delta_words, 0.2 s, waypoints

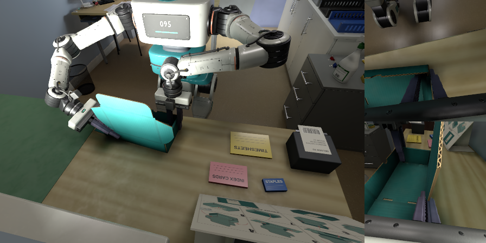R -298 557 444, 75 61 -24, -33 4 -94, 2. L -64 569 491, -3 100 -7, 95 1 -30, 26. Base. Camera 1335, -5 74 67, 100 6 0

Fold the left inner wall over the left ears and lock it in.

R down 2 away 1 ccw 1 close 2 L near 3 cw 2 close 24 B500500500
